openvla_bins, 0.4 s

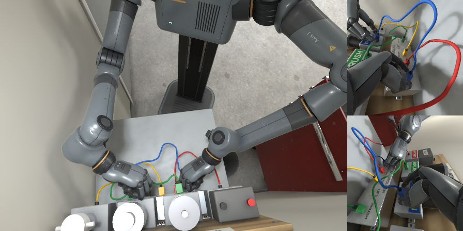R -104 232 562, 10 88 47, 99 -4 -16, 16, tips 16 24 123, 25 68 124, 6 44 75, -13 40 66. L 67 251 683, 6 83 55, 94 -23 24, 15, tips 17 -24 123, 25 -68 125, 6 -44 74, -13 -39 67. Base. Camera 792, -1 -37 -93

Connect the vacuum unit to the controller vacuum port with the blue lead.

128 128 128 128 128 128 41 128 128 128 128 128 128 128 128 128 128 128 128 127 126 129 128 128 128 40 128 128 128 128 128 128 128 128 128 128 127 129 128 128 128
